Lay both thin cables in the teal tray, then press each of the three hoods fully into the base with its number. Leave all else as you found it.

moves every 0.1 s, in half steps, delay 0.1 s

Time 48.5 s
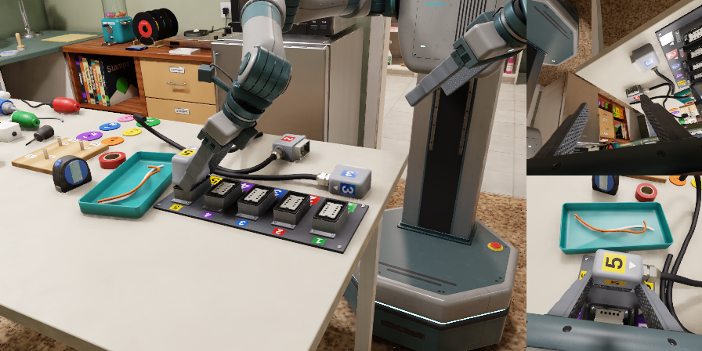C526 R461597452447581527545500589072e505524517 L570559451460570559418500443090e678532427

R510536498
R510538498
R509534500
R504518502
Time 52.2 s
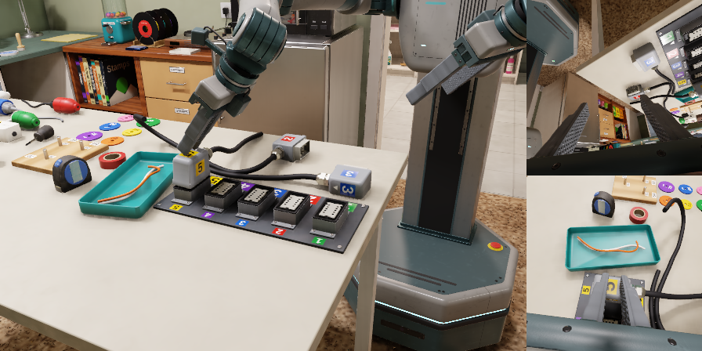C526 R458582454445579527546501589020e503517519 L570559451460570559418500443090e677532427

R514562502
R517562510
R522562506
R496504500500500500500 L496502500
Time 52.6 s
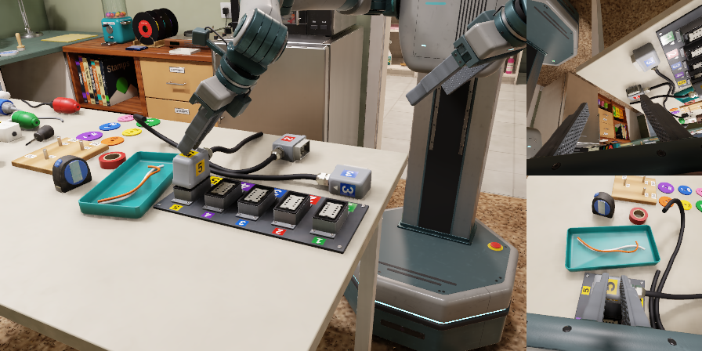C526 R458582454444578527546502589020e502516519 L570559451460570559418500443090e677532427

R497502501
L498500499
hold
R499504502 L501496503
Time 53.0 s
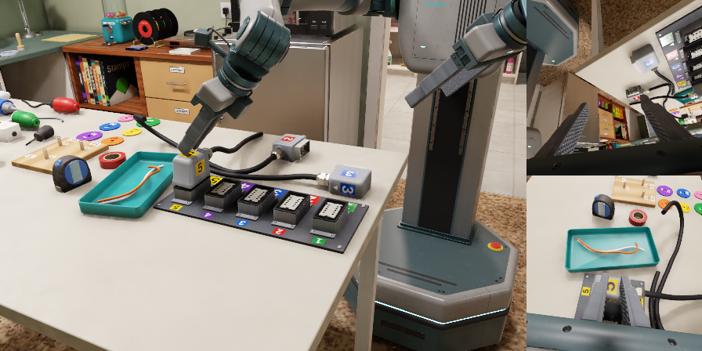C526 R458582454443577528546501589020e503516519 L570560450460570559418501443090e678532427

hold
R499496506496500494500
R498484513494498486500
R498480514494498486500
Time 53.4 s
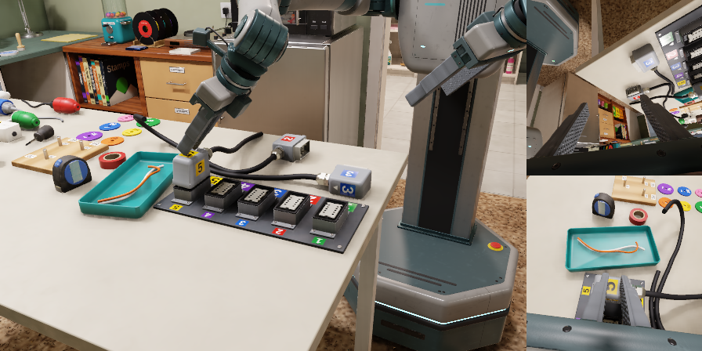C526 R458582454445579527546501589020e501515521 L570560450460570559418500443090e678532427

R498480514
R500498509496500494500
R503516504
R504534500
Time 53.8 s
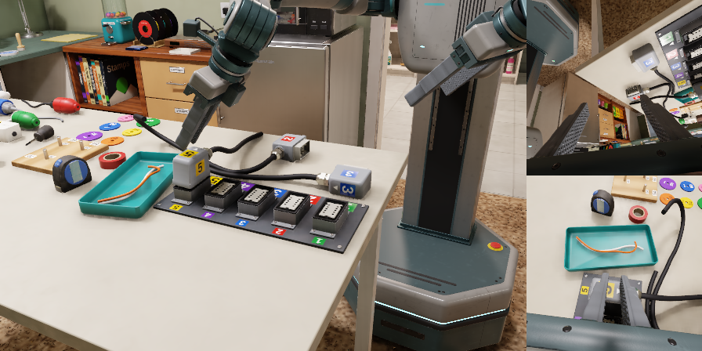C526 R457580456449583525545501589020e498513524 L570559450460570559418500443090e678532427

R508544497
R512548497
R516560494 L499500502
R516566494
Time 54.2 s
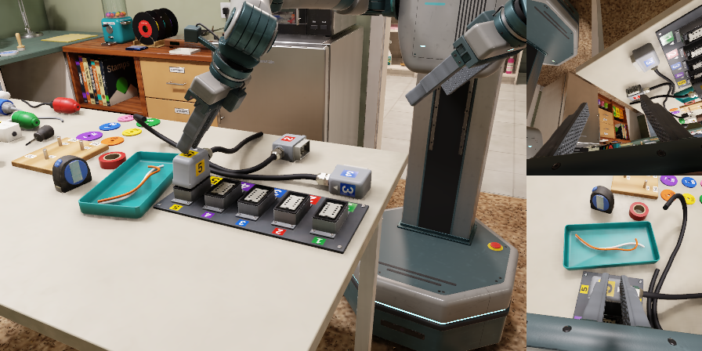C526 R457582456448582525546502589020e499515523 L570559451460570558418500443090e678532427

hold
R516566494
R517566493
R495506497500500500500 L495502497
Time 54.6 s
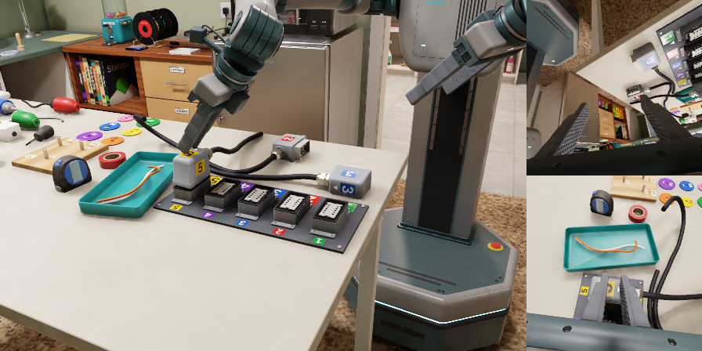C526 R457582456446580526546503589020e500516521 L570559451460571558418500443090e677532427

L495502497
hold
R497506501
hold
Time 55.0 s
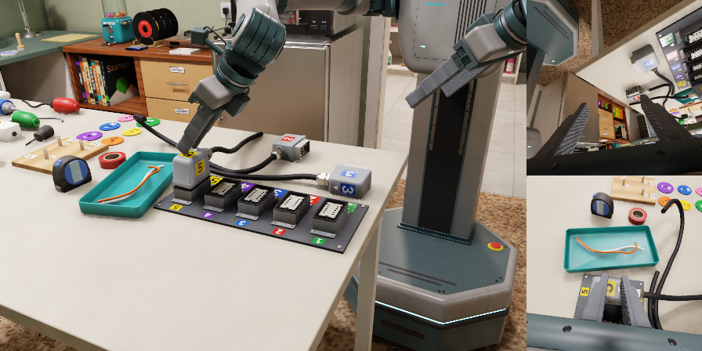C526 R457582455445579527546502589021e501516521 L570560450460570559418501443090e678533427

R498506504 L499496506
R502514505497500496500 L497498505
R513542511497500492500
R521564512499498488500
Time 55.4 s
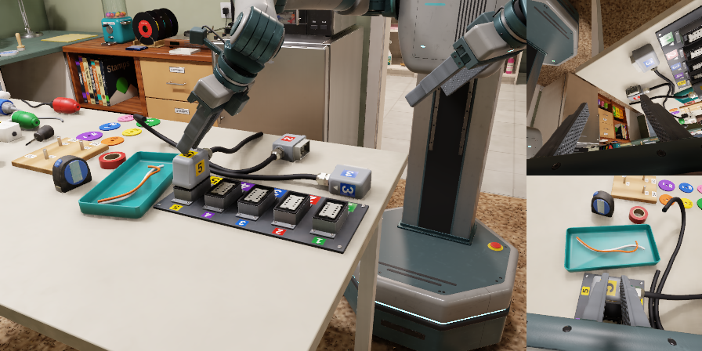C526 R457582455446580526546502589020e500515522 L570559450460570559418500443090e678532427

R526568506
R526566497 L498502499
R523566489
R518566486
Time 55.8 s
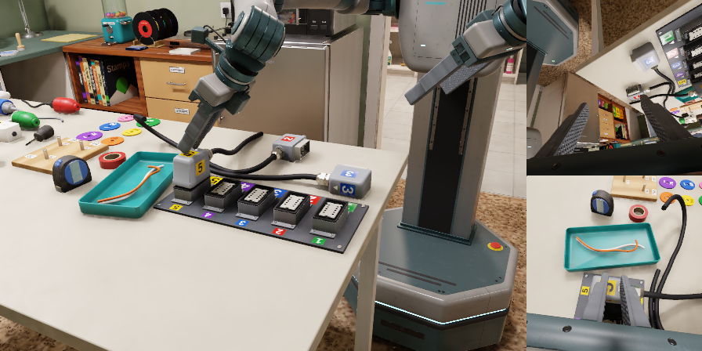C526 R457582456445580525546505589020e500516522 L570559451460571558418500443090e677532427

R496504498500500500500 L497502496
R499504497 L497502496
L497502496
hold
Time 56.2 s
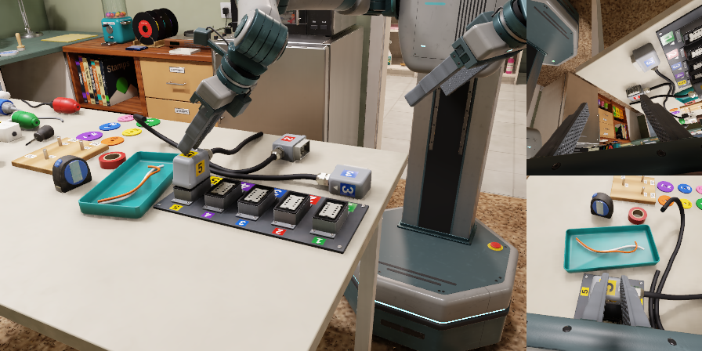C526 R457582455443578526546504589021e501516521 L570560450460570559418501443090e678533427

L500496504
R499504502497500496500
R494494499500498491500
R487482496501498485500
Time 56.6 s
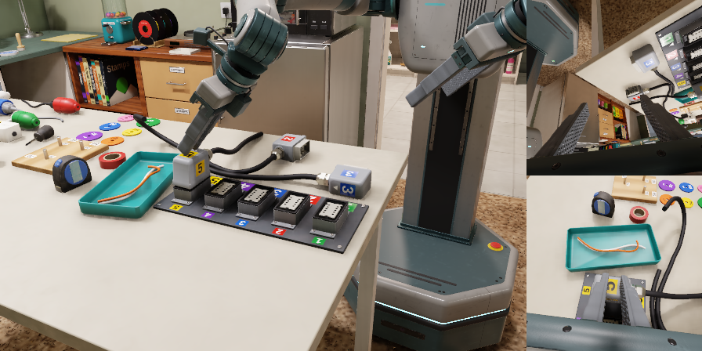C526 R458582454444579526546504589020e500515522 L570560450460570559418500443090e678532427

R487478496 L498500504
R494482499500500491500
R500500500 L501498503
R503520499
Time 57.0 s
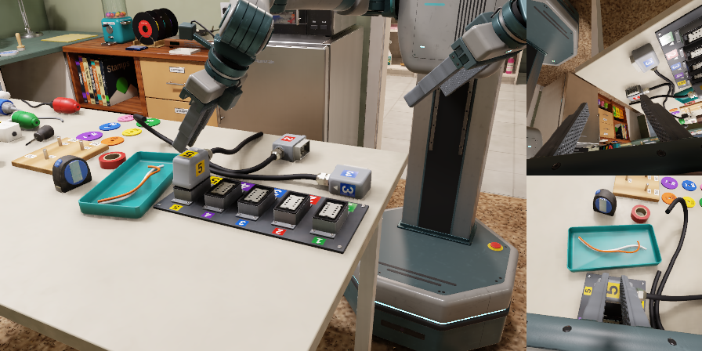C526 R456580454450583526546500589020e501515521 L569560451460570559418501443090e678532427

R508538497
R511546496
R514550498
R517562497
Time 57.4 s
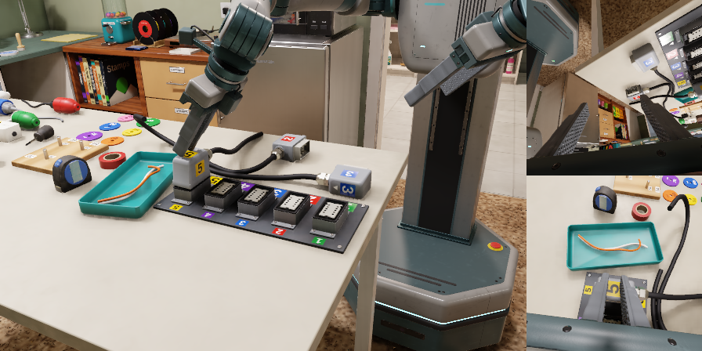C526 R456582453449582526546501589020e502517520 L570559451460570559418500443090e677532427

R517566497
L496504498
hold
R518566495
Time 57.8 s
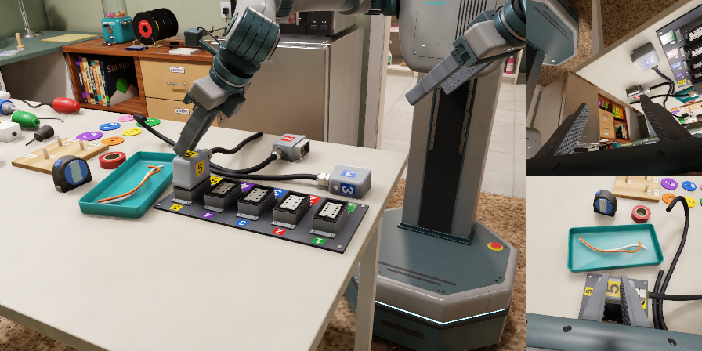C526 R456582453446580526546502589020e503518518 L570559451460570558418500443090e677532427

R496506498500500500500
hold
hold
R497506501
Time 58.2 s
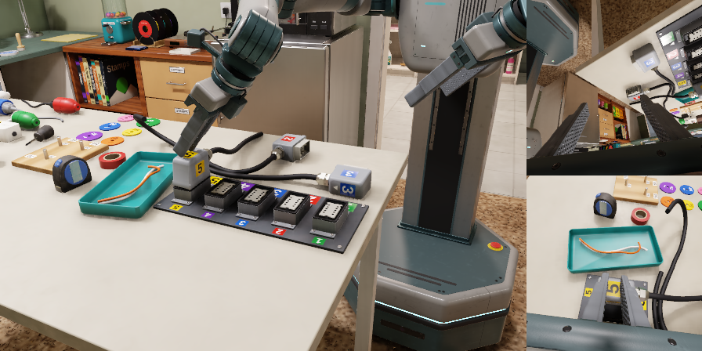C526 R456582453444578527546502589021e504518518 L570560451460570559418501443090e677533427

hold
R498504504
R500502504 L498500504
R501512507499500497500 L498500504
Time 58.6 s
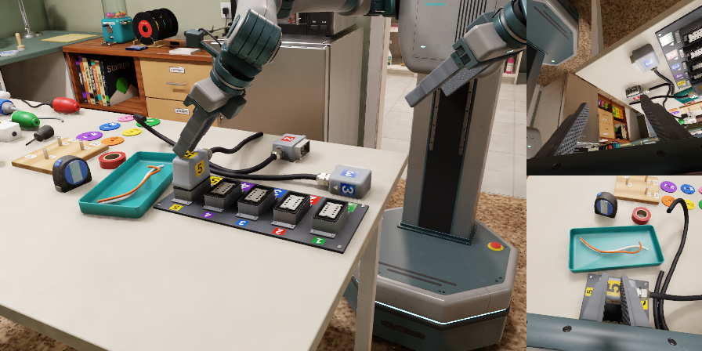C526 R456582452445579527546502589020e503517518 L570560450460570559418500443090e678532427

R512538512499498493500
R523560513498498490500
R528562507
R529562500501498489500
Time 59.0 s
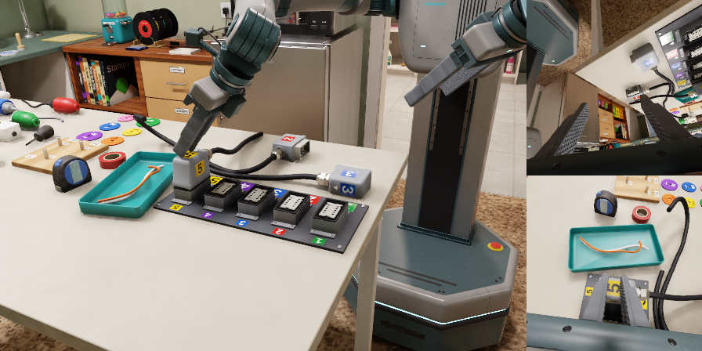C526 R456582453446580525546503589020e501517520 L570559451460570559418500443090e677532427

R522562491
R515562487
R508562488 L497502496
R505562489 L497502496
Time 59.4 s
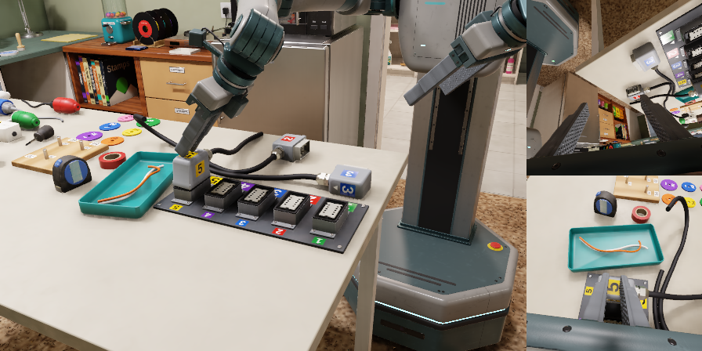C526 R456582453445579526546503589019e504518518 L570559451460571558418500443090e677532427

R502562496
R501560503 L495502496
R505560509
R507560512 L494502499
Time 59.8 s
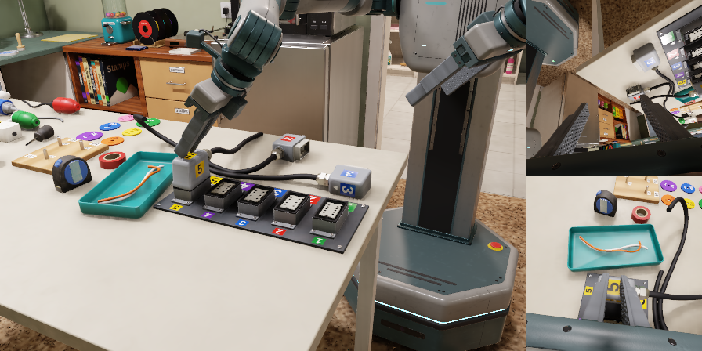C526 R456583453446580527546501589019e504519517 L570560451460570558418500443090e677533427

R513560506
R515560501 L495500502
hold
R513560502
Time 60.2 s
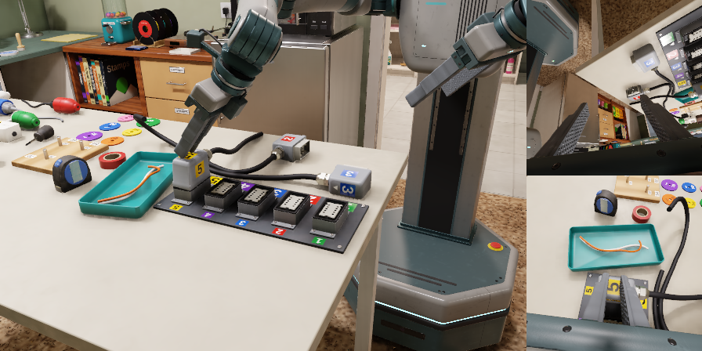C526 R456583453446580526546502589019e503518518 L570560451460570559418500443090e677533427

R513560500 L496500498
R513560502
hold
L496500500
R510550503
R504520506
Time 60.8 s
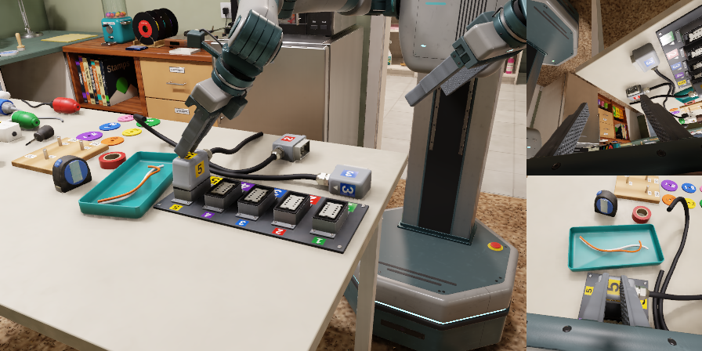C526 R456583453445580527546502589019e504518518 L570560451460570559418500443090e677532427

R497494510
R497490510498500490500
R497490510499500493540
R500490509497502496540
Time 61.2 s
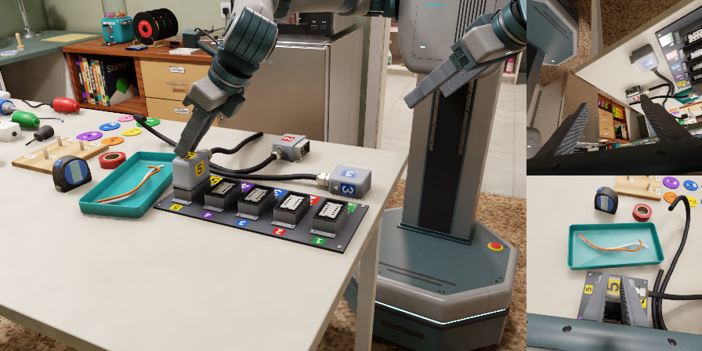C526 R456582453449582526545500589029e502517520 L569560450460570559418501443090e677532427

R501492507499500497540 L504498506
R503496504498500499525 L503500504
hold
R501500503
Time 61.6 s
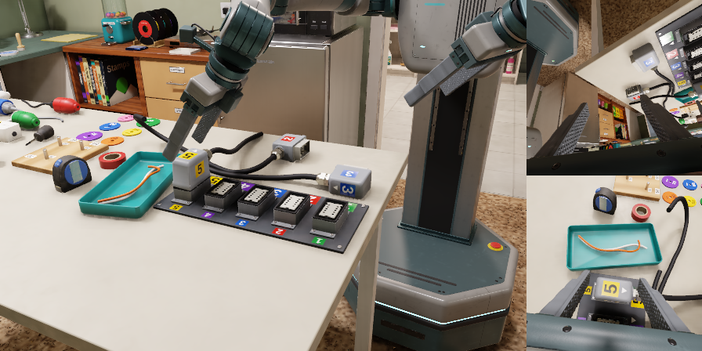C526 R456581454449582526546500589084e501516521 L569560451460570559418500443090e678532427

R505508503
R519532498
R529552494
hold
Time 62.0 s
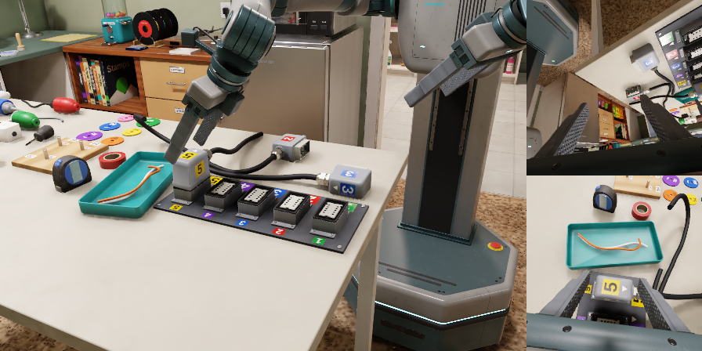C526 R458585453449582526546500589084e501518520 L569560451460570559418500443090e678532427

L499500502
R506512501500500500460
R502508501498500499460
R499506502498500499460
